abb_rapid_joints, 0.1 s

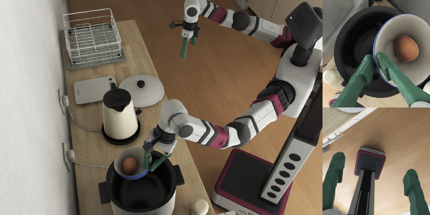R joints 108 2 15 -156 116 -154, 526 38 255, 0 0 -100, 0 -100 0, 100. L joints 47 95 45 -131 102 51, 354 687 281, 16 42 -89, 97 9 22, 3. Torso joints 691. Camera 77 1122 1126, 32 -59 -74, -87 -49 1
T_ROB_R: MoveAbsJ [107.7,2.4,14.9,-156.5,115.5,-154.2], vmax, fine, tool0;
T_ROB_R: g_MoveTo 100.0;
T_ROB_L: MoveAbsJ [47.0,95.0,45.3,-130.8,102.4,50.7], vmax, fine, tool0;
T_ROB_L: g_MoveTo 3.1;
Set_torso [690.5];

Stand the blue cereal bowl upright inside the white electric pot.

T_ROB_R: MoveAbsJ [106.6,2.4,17.2,-156.5,116.8,-153.8], vmax, fine, tool0;
T_ROB_L: MoveAbsJ [56.6,92.1,36.9,-143.4,102.4,41.8], vmax, fine, tool0;
T_ROB_L: g_MoveTo 0.2;
